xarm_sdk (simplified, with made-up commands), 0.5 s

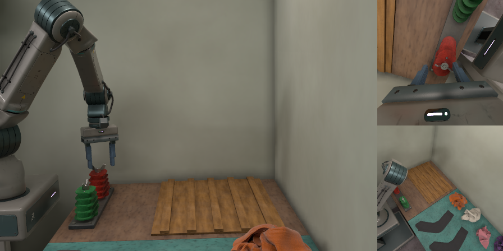R 308 221 116, 0 0 -100, -90 -43 0, 62. Base. Camera 606 -1321 478, -1 99 -16, 100 0 -3
arm.set_servo_cartesian([308.0, 221.5, 116.5, 179.9, -0.1, -64.5])
arm.set_gripper_position(481)
base.move(0.0, 0.0, 0.0)

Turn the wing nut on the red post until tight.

arm.set_servo_cartesian([344.3, 259.3, 115.1, 179.5, 0.2, -59.1])
base.move(-0.1, 0.0, 0.0)
